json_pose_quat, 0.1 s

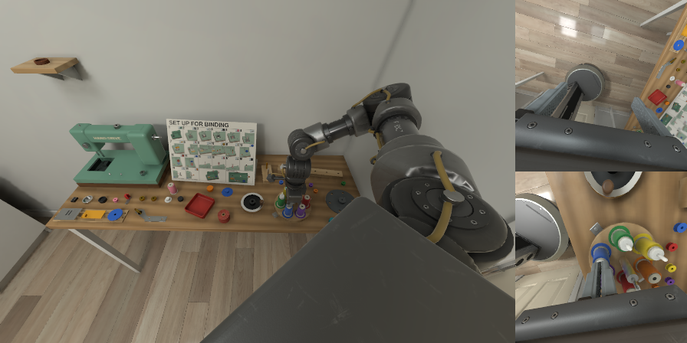R 366 -422 97, 0 0 -100, 77 -64 0, 4. L 380 280 482, 0 0 -100, 78 -62 0, 110. Base. Camera 112 -50 747, 53 -43 -73, -63 -78 0
{"right": {"position": [0.366, -0.422, 0.097], "rotation": [0.001, -0.906, -0.424, 0.000], "gripper": 0.004}, "left": {"position": [0.380, 0.280, 0.482], "rotation": [0.000, 0.900, 0.436, 0.000], "gripper": 0.110}, "base": [0.000, 0.000, 0.000]}

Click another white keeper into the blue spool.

{"right": {"position": [0.366, -0.422, 0.094], "gripper": 0.014}, "left": {"position": [0.380, 0.280, 0.481]}}
